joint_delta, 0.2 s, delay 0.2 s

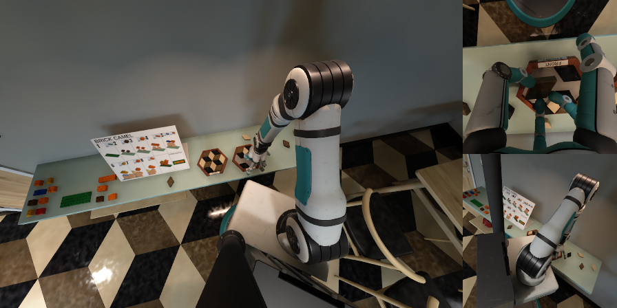R joints -34 44 126 1 10 -33, 380 220 66, 0 0 -100, 39 92 0, 32, tips 0 -26 133, 90 -30 144, 13 19 133, -13 19 133, -93 -30 144. Torso joints 864. Base. Camera -2 213 937, 38 16 -91, 40 -92 0

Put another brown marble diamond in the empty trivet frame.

R501521490501490502485t500512491i499501501m493490492r506490492l500500500 B500500500
